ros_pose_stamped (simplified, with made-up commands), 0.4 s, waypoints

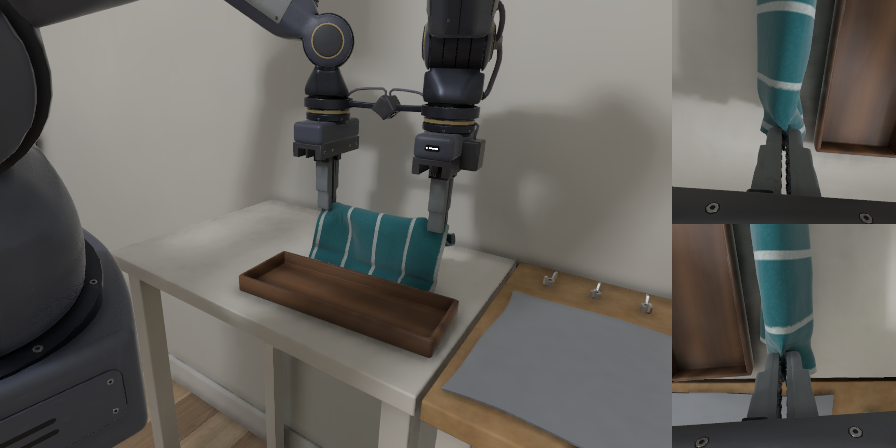R 542 -221 106, 0 0 -100, 98 19 0, 4. L 508 -49 106, 1 0 -100, -98 -19 0, 3. Camera 43 -472 296, 71 62 -34, 66 -75 3
right_pose: {position: {x: 0.5422, y: -0.2207, z: 0.1060}, orientation: {x: 0.637, y: 0.771, z: 0.000, w: 0.001}}
right_gripper: {position: 0.0039}
left_pose: {position: {x: 0.5085, y: -0.0488, z: 0.1060}, orientation: {x: -0.770, y: 0.638, z: -0.003, w: 0.001}}
left_gripper: {position: 0.0034}

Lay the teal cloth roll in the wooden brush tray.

right_pose: {position: {x: 0.5079, y: -0.2272, z: 0.0879}, orientation: {x: 0.635, y: 0.769, z: 0.054, w: 0.046}}
right_gripper: {position: 0.0000}
left_pose: {position: {x: 0.4742, y: -0.0551, z: 0.0884}, orientation: {x: -0.768, y: 0.636, z: -0.044, w: 0.052}}
left_gripper: {position: 0.0000}
